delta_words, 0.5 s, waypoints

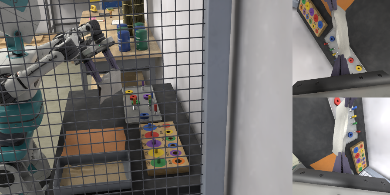R -274 677 1808, 43 88 -20, 80 -48 -36, 3. L -199 677 1979, 43 88 -20, -81 47 35, 2. Base. Camera 1756, -2 40 92, 100 5 0

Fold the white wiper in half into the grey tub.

R right 7 away 4 tipnear 1 cw 1 tipright 1 close 2 L right 10 up 1 away 3 cw 1 tipright 2 close 1 B500500500
